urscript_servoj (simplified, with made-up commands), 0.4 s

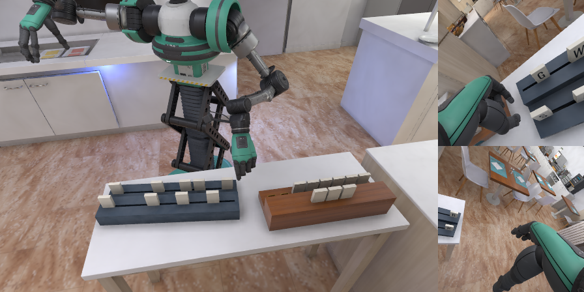R joints 109 62 -74 113 -99 92 -130, 462 -221 466, 0 0 -100, 100 0 0, 96, tips 15 -12 123, 21 106 124, 4 106 125, -13 107 122, -28 104 102. L joints -8 41 10 117 20 -76 39, 431 408 117, 2 0 -100, -88 -47 -2, 13, tips 15 -27 124, 15 -67 125, 6 -43 74, -10 -41 66, -22 -39 59. Torso joints 339. Base. Camera 985 608 731, -69 -33 -64, -40 92 -4
right: servoj([1.9064, 1.0880, -1.2939, 1.9799, -1.7316, 1.6031, -2.2758])
right: rq_move(0)
right: set_thumb([0.015, -0.012, 0.123])
right: set_index([0.021, 0.106, 0.124])
right: set_middle([0.004, 0.106, 0.125])
right: set_ring([-0.013, 0.107, 0.122])
right: set_little([-0.028, 0.104, 0.102])
left: servoj([-0.1477, 0.7079, 0.1661, 2.0491, 0.3487, -1.3243, 0.6785])
left: rq_move(221)
left: set_thumb([0.015, -0.027, 0.124])
left: set_index([0.015, -0.067, 0.125])
left: set_middle([0.006, -0.043, 0.074])
left: set_ring([-0.010, -0.041, 0.066])
left: set_little([-0.022, -0.039, 0.059])
set_torso([0.339])
set_base([0.000, 0.000, 0.0000])

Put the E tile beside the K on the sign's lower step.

left: servoj([0.0623, 0.6004, -0.1269, 2.0305, 0.1771, -1.4351, 0.7715])
left: rq_move(222)
left: set_thumb([0.015, -0.028, 0.124])
left: set_index([0.015, -0.066, 0.125])
left: set_little([-0.021, -0.040, 0.059])
set_base([0.000, 0.000, -0.0001])
